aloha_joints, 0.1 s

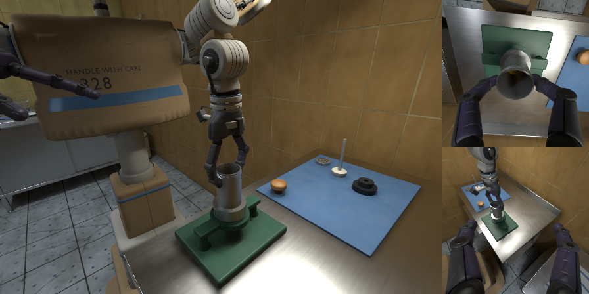R joints 67 55 -32 142 -71 -5 -154, 378 -135 369, 50 71 -50, 82 -57 1, 126, tips 0 -74 146, 0 74 147. L joints 111 4 -121 82 -64 24 92, 430 120 177, 0 0 -100, -24 97 0, 49, tips 0 33 146, 0 -33 146. Torso joints 591. Base. Camera 764 -111 414, -78 50 -38, 55 83 -4
[1.945, 0.067, -2.109, 1.436, -1.110, 0.425, 1.610, 0.39, 0.000, 0.033, 0.146, 0.000, -0.033, 0.146, 1.168, 0.960, -0.551, 2.483, -1.231, -0.091, -2.692, 1.00, 0.000, -0.074, 0.146, 0.000, 0.074, 0.147, 0.591, 0.000, 0.000, 0.000]

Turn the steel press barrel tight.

[1.988, 0.048, -2.188, 1.464, -1.018, 0.463, 1.163, 0.27, 0.000, 0.013, 0.141, 0.000, -0.005, 0.138, 1.166, 0.960, -0.551, 2.483, -1.230, -0.092, -2.692, 1.00, 0.000, -0.074, 0.146, 0.000, 0.074, 0.147, 0.592, 0.000, 0.000, 0.000]
